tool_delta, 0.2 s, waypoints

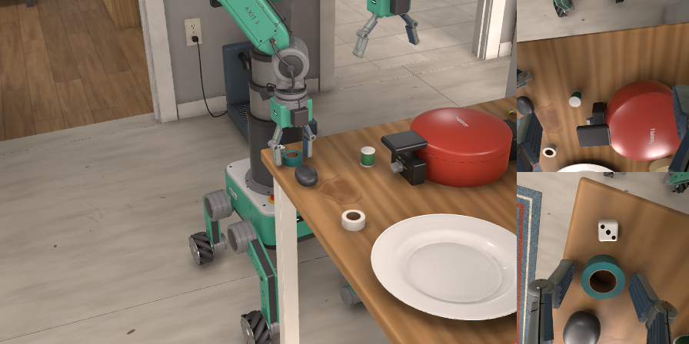R 37 733 1259, 0 100 0, 91 0 41, 56. L 239 542 1347, 0 100 0, 90 0 43, 116. Camera 750, -2 52 85, 100 5 0

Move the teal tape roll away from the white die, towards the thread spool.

R500500500500500500474 L500500500500500500500
